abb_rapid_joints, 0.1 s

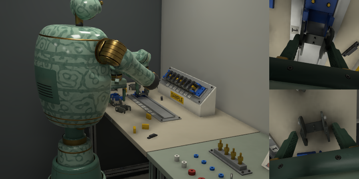R joints 60 5 -81 101 99 -126 71, 343 45 33, 1 0 -100, -89 45 -1, 76. L joints 71 4 -73 68 99 -116 -17, 515 2 56, 0 2 -100, 91 -42 -1, 57. Torso joints 355. Base. Camera -1149 -1551 727, 69 67 -28, 70 -72 0
T_ROB_R: MoveAbsJ [59.9,5.0,-80.8,100.7,98.8,-125.6,70.5], vmax, fine, tool0;
T_ROB_R: g_MoveTo 75.8;
T_ROB_L: MoveAbsJ [71.0,3.7,-72.8,68.0,99.1,-116.1,-16.7], vmax, fine, tool0;
T_ROB_L: g_MoveTo 57.3;
Set_torso [355.4];
Set_base [0.0,0.0,0.0];

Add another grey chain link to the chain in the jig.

T_ROB_R: MoveAbsJ [58.5,5.1,-80.9,100.0,96.6,-124.6,68.9], vmax, fine, tool0;
T_ROB_L: MoveAbsJ [70.0,4.0,-73.0,68.3,97.7,-115.1,-17.2], vmax, fine, tool0;
T_ROB_L: g_MoveTo 47.8;
